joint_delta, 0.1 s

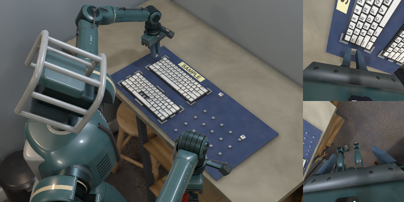R joints 120 41 -95 108 -63 97 -111, 390 -146 288, 0 0 -100, 0 -100 0, 110. L joints 36 105 -68 72 112 -65 -75, 236 710 57, 0 1 -100, -64 -77 -1, 15. Torso joints 372. Base. Camera 385 -846 1395, -8 68 -72, 100 4 -7

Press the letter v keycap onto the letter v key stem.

L498587467686496562570496 B500500500
